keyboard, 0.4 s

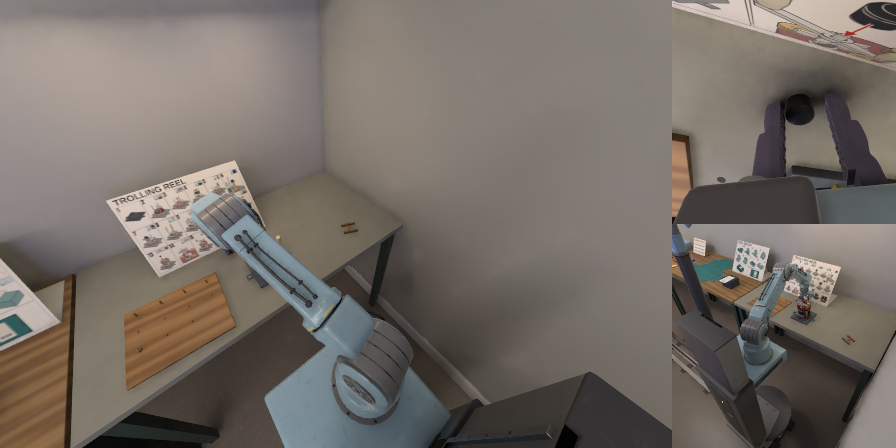R -425 698 558, 0 100 0, 40 0 92, 29. Base. Camera 1513, 0 70 72, 100 0 0

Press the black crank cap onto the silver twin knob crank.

> r1 w1 x17
